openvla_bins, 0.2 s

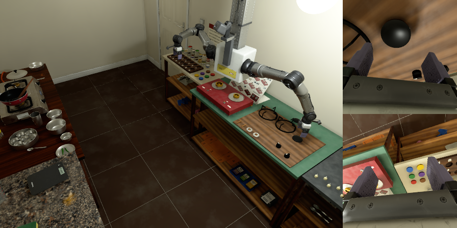R 61 -585 2349, 1 78 63, -40 -57 71, 94. L 1025 137 1840, 1 78 63, -22 62 -76, 94. Base. Camera 2165, -1 -78 -63

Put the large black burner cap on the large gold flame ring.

128 128 128 128 128 128 255 129 135 138 128 128 128 255 128 128 128
